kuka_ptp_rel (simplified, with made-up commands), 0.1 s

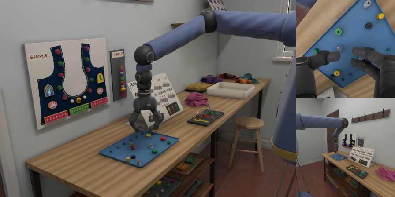R joints 99 17 -112 98 -70 6 122, 750 12 102, 0 -1 -100, 67 74 -1, 22, tips 0 -23 159, 15 22 160, -15 22 160. Torso joints 726. Camera 3 915 581, 61 -75 -26, -78 -62 -4

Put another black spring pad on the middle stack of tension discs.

PTP_REL {A1 -0.72, A2 -1.99, A3 0.30, A4 -1.58, A5 -0.02, A6 -0.20, A7 2.05}
GRIP(21.7)
